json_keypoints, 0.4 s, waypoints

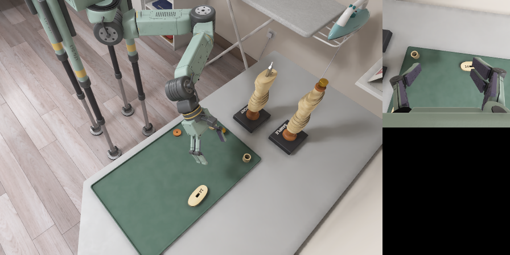R 829 -9 154, 64 6 -77, 13 -99 3, 106. Base. Camera 1085 -377 937, -40 40 -83, 67 74 4
{"arm": {"points": [752.6, -16.7, 245.7, 821.0, 53.1, 151.8, 837.3, -71.7, 155.4]}, "base": [0.0, 0.0, 0.000]}

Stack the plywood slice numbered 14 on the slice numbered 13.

{"arm": {"points": [801.1, -124.8, 156.7, 868.8, -54.4, 62.7, 886.8, -179.0, 66.8]}, "base": [-0.1, 0.1, 0.000]}
